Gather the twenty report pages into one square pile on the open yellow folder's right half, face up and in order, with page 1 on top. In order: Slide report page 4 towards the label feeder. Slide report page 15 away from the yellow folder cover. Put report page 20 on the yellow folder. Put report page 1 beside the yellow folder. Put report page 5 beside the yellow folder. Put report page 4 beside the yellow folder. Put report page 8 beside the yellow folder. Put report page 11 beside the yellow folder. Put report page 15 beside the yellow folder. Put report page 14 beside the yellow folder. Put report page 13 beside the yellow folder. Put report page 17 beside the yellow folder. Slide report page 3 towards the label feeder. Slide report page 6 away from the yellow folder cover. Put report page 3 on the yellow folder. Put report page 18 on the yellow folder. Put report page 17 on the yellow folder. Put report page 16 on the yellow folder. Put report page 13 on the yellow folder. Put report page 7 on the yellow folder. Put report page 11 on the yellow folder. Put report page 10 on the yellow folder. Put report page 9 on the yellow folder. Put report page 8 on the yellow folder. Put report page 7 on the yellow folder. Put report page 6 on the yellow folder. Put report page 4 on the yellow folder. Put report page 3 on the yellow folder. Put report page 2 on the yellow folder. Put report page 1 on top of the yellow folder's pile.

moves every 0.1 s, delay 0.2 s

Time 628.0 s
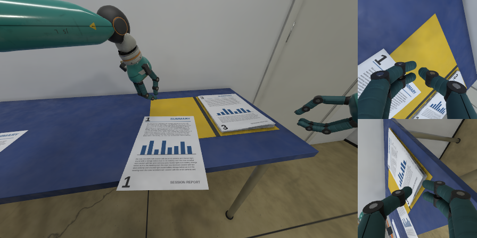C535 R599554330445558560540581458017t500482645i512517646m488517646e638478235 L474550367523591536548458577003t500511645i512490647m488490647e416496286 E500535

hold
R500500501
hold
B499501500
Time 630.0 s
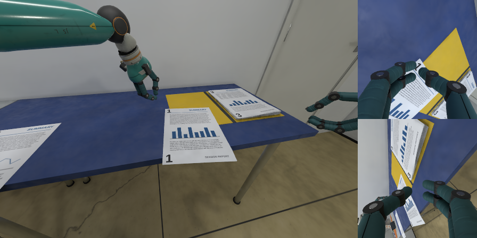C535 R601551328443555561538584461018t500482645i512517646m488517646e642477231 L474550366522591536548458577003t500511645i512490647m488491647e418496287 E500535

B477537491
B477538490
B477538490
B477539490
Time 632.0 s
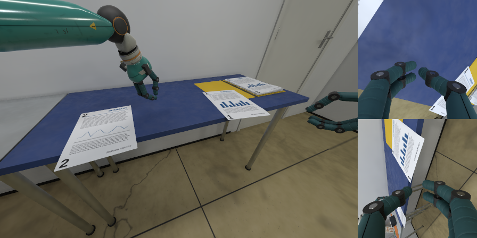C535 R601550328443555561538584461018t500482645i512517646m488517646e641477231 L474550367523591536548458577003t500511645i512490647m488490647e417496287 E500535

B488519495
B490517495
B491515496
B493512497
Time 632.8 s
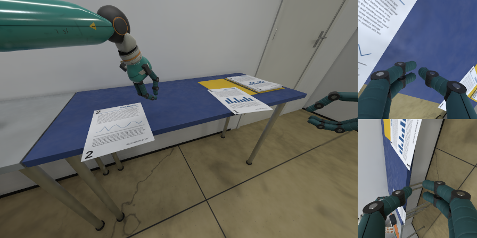C535 R601550328443555561538584461018t500482645i512517646m488517646e640477230 L474550367523591536548458577003t500511645i512490647m488490647e417496286 E500535

hold
hold
hold
hold
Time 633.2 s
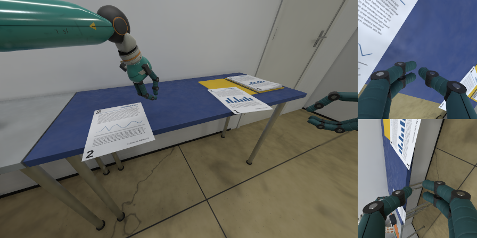C535 R601551328443555561538584461018t500482645i512517646m488517646e640477230 L474550366522591536548458577003t500511645i512490647m488490647e416496286 E500535

hold
hold
R479505496501498501500
R457510491502497503500
R449511490503497504500
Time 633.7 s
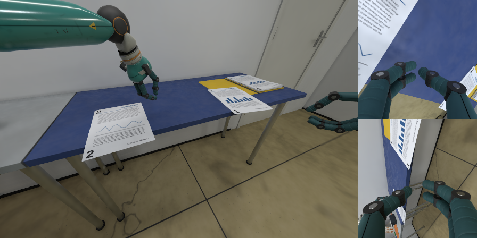C535 R601550328443555561538584461018t500482645i512517646m488517646e640477230 L474550367523591536548458577003t500511645i512490647m488490647e416496286 E500535

R451511490503496503500
R451511490503496503500
R450511489502496504500
R450512489502496504500
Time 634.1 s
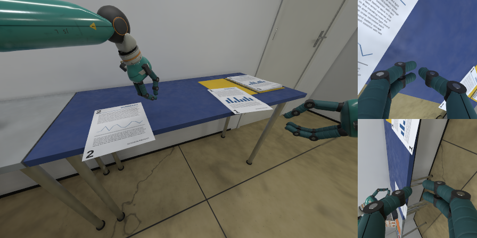C535 R581555324437550560536587466018t500482645i512517646m488517646e639484230 L474550366523591536548458577003t500511645i512490647m488490647e416496286 E500535

R450511490503497503500
R450511490503497503500
R451511490503496504500
R451511490502496504500
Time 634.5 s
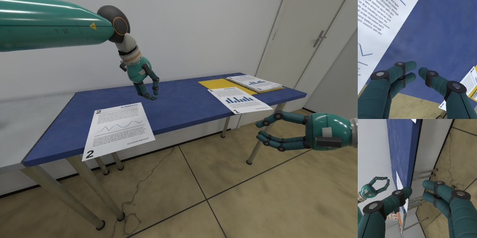C535 R558559319431544558533590471018t500482645i512517646m488517646e635496232 L474550367522591536548458577003t500511645i512490647m488490647e416496286 E500535

R451511490502496503500
R450510491503496503500
R450511490503497503500
R451511490502497503500
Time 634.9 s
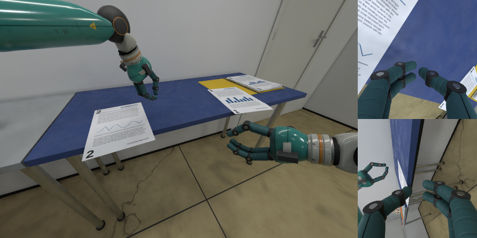C535 R536564315426537555529593477018t500482645i512517646m488517646e628509235 L474550367522591536548458577003t500511645i512490647m488490647e416496286 E500535

R451511490502496504500
R451511490503496504500
R452511491502497503500
R454509499502497502500
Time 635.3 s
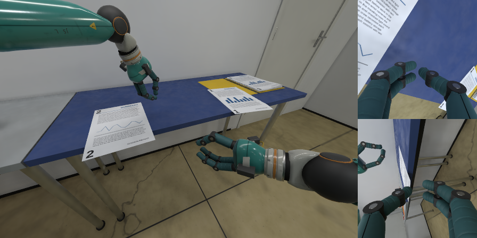C535 R514568310421531553525595482018t500482645i512517646m488517646e617522239 L474550367522591536548458577003t500511645i512490647m488490647e416496286 E500535

R456507508
R460504517500499501500
R464502524
R471501527500500500500
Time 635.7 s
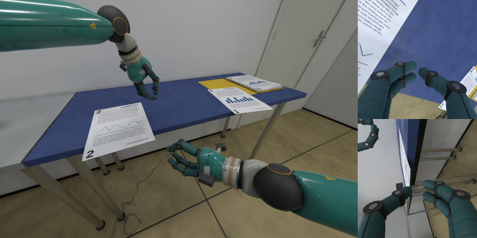C535 R493572310418526550523597487018t500482645i512517646m488517646e602533243 L474550367522591536548458577003t500511645i512490647m488491647e416496286 E500535

R477500527
R483500526
R487500524
R493500515
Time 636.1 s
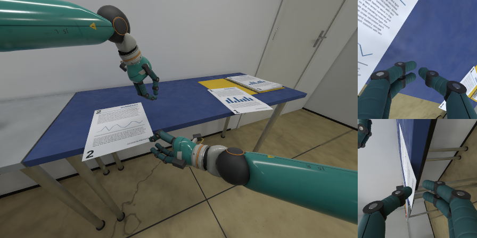C535 R479573321417526550522597487018t500482645i512517646m488517646e588534253 L474550367522591536548458577003t500511645i512490647m488490647e416496286 E500535

hold
hold
hold
Rt500504500i500497500m500497500
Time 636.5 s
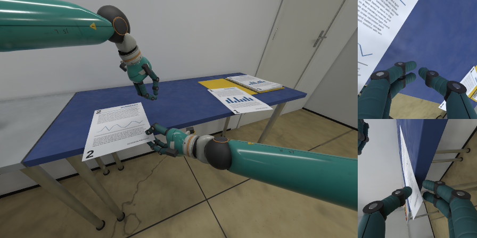C535 R476573328417526550522597487018t500482645i512517646m488517646e583533258 L474550366522591536548458577003t500511645i512490647m488490647e416496286 E500535

Rt500505500i500496500m500496500
Rt500505500m500496500
Rt500505500i500496500m500496500
Rt500505500i500496500m500496500
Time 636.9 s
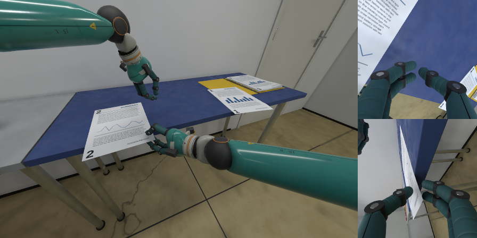C535 R476573328417526550522597487013t500485645i512515646m488515646e583533258 L474550366523591536548458577003t500511645i512490647m488490647e416496286 E500535

Rt500505500i500496500m500496500
Rt500505500i500496500m500496500
Rt500505500i500496500m500496500
R501499498t500505500i500496500m500495500
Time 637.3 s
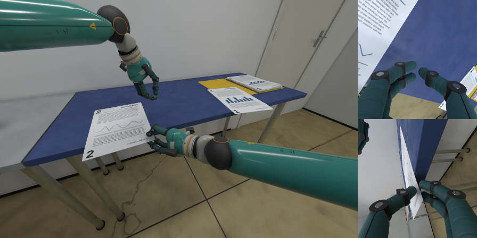C535 R476573328417526550522597487003t500491645i512511646m488510646e583533258 L474550367523591536548458577003t500511645i512490647m488490647e416496286 E500535

R506492487t500506500i500495500m500495500
R511485473i500495500m500494500e526497490
R516482463501500501500t500502499i500494500m500493499e532498481
R517483457i500492499m500492499e532500475
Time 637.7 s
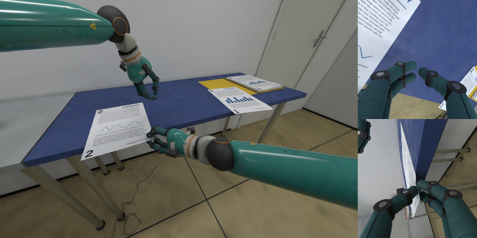C535 R477571325417526550522597487000t500494647i512508647m488508648e585532258 L474550366523591536548458577003t500511645i512490647m488490647e416496286 E500535

R518482455501500502500t500508496i500495497m500494497e531501470
R518484454501500502500
R519485453502500502500
R518487452502499502500t500509497
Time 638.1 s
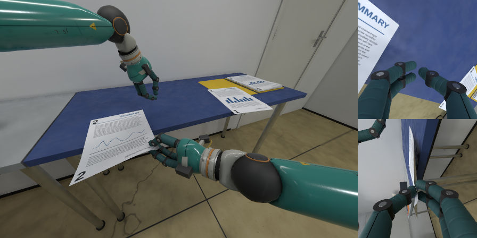C535 R484563307417524551521597487000t500492648i512505648m488505648e600531247 L474550366523591536548458577003t500511645i512490647m488490647e416496286 E500535

R517489452501499502500i500495498
R518491451501500502500
R518492451501500502500
R518492452501499502500
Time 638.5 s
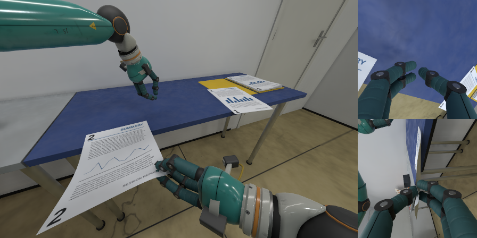C535 R493557286417521551518598489000t500494647i512508648m488507648e611531230 L474550367523591536548458577003t500511645i512490647m488490647e416496286 E500535

R521491461501499502500
R526490472501500502500
R534486490
R540483507500501501500
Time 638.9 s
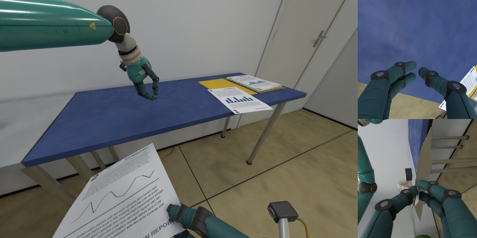C535 R502553266416519551516598491000t500494647i512508648m488507648e618527207 L474550367523591536548458577003t500511645i512490647m488490647e416496286 E500535

R541480517
R541477522
R539475526501501500500
R536474528
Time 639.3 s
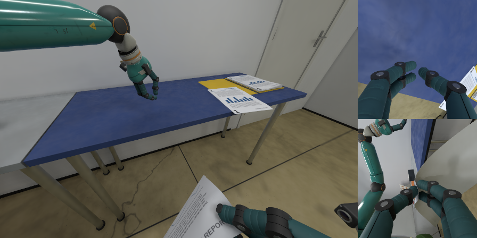C535 R519546266416518552515598490000t500494647i512508648m488507648e627515196 L474550367523591536548458577003t500511645i512490647m488490647e416496286 E500535

R535472529500502501500
R534471529500502501500e512473506
R530469530501502501500
R527467531501503500500
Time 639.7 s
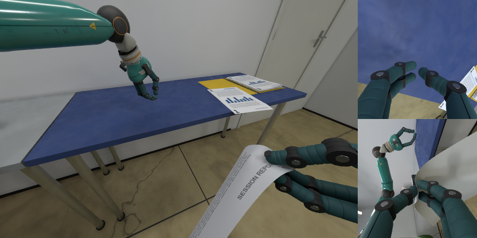C535 R536534278417518553515598490000t500494647i512508648m488507648e635502197 L474550367523591536548458577003t500511645i512490647m488490647e416496286 E500535

R524464530500504500500
R521461529500504501500
R521462530500504501500
R521463532501504500500
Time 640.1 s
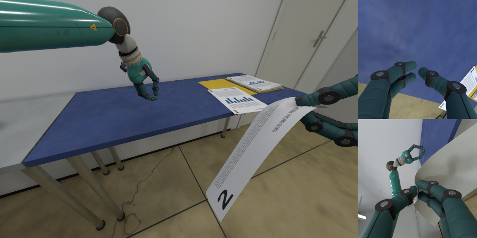C535 R548520292419518556515598490000t500494647i512508648m488507648e640489202 L474551366523591536548458577003t500511645i512490647m488490647e416497286 E500535

R517465534501504500500
R514465537500504501500
R512466539500505501500
R510467540501505500500
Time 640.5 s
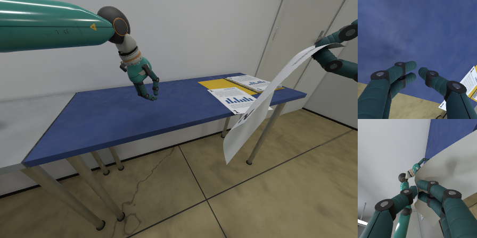C535 R557504306422518560514598489000t500494647i512508648m488507648e642478209 L474551366522591536548458577003t500511645i512490647m488490647e416496286 E500535

R508470540501504500500
R506473541500504500500
R500482538500504500500e495494530
R494490535501503500500e493503532
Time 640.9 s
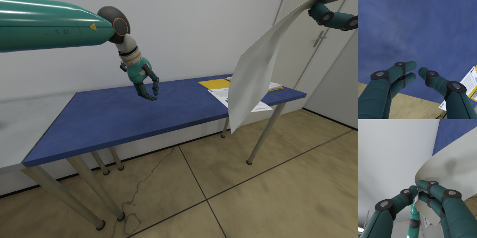C535 R561489323426517565513598489000t500494647i512508648m488507648e642468221 L474551366522591536548458577003t500511645i512490647m488490647e416496286 E500535

R490496535501503501500e492506533
R487496540501503500500e488506539
R483500547500503500500
R482497549500503500500
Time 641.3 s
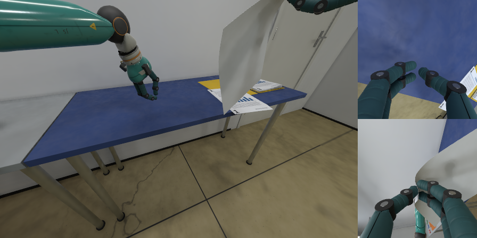C535 R559484340428517568512599489000t500494647i512508648m488507648e639467236 L474550367523590536548457577003t500511645i512490647m488491647e416496286 E500535

R482499549500503500500
R483500549500503500500
R483500549500503500500
R482500550500503500500
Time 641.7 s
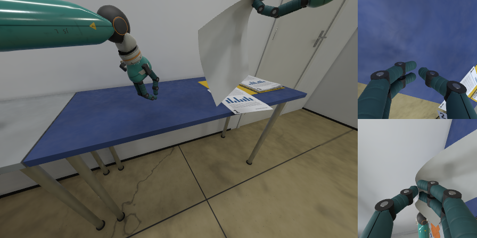C535 R552484362431517570512599488000t500494647i512508648m488507648e630469256 L474550367522591536548458577003t500511645i512490647m488490647e416496286 E500535

R482500550500503500500
R483500550500503500500
R484500545500503500500
R491501526
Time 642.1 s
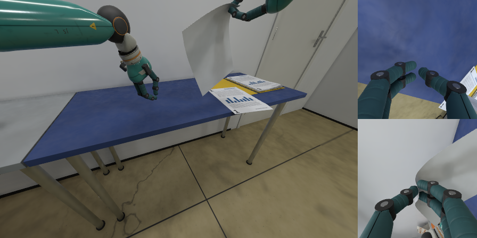C535 R543484384433517573512598487000t500494647i512508648m488507648e615472274 L474550366522591536548458577003t500511645i512490647m488490647e416496286 E500535

R498501508
hold
R501500500500501500500
R500501500500501500500
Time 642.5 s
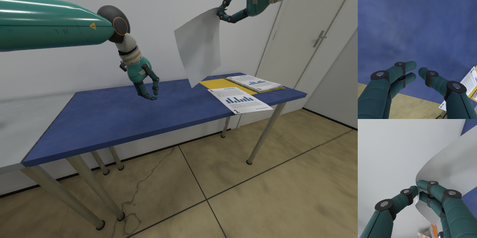C535 R539484396435518574512598487000t500494647i512508648m488507648e604474282 L474550366522591536548458577003t500511645i512490647m488490647e416496286 E500535

hold
hold
R501499500
hold
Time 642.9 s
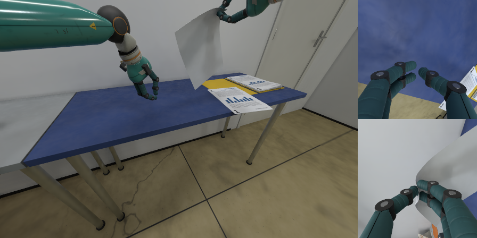C535 R539484396436518575512598487000t500494647i512508648m488507648e604474282 L474550367523591536548458577003t500511645i512490647m488490647e416496286 E500535

B501499500
B502496501
B504493502
B505491502
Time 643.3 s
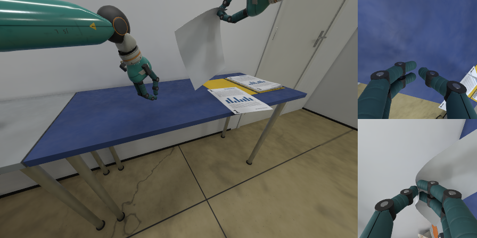C535 R539484396436518575511598487000t500494647i512508648m488507648e604474282 L474550367523591536548458577003t500511645i512490647m488490647e416496286 E500535

B507489503
B508486504
B509483504
B511481505
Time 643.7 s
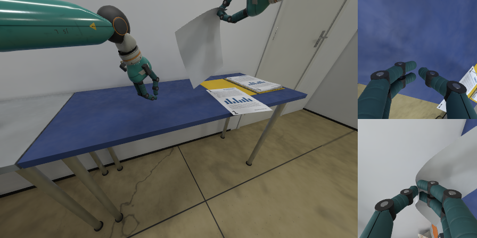C535 R539484396436518575511598487000t500494647i512508648m488507648e604474282 L474550367523591536548458577003t500511645i512490647m488490647e416496286 E500535

B512479506
B513477506
B515475506
B516473507
